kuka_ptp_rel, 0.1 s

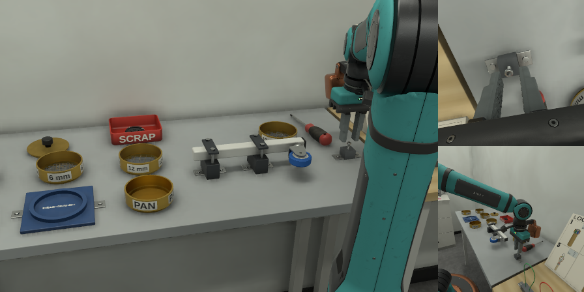R joints 11 -13 123 1 69 -25, 504 -82 58, 1 1 -100, -23 97 1, 22. Camera -563 258 576, 89 -2 -46, -1 -100 2

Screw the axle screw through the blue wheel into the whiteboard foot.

PTP_REL {A1 0.02, A2 0.19, A3 0.10, A4 0.00, A5 -0.29, A6 -0.01}
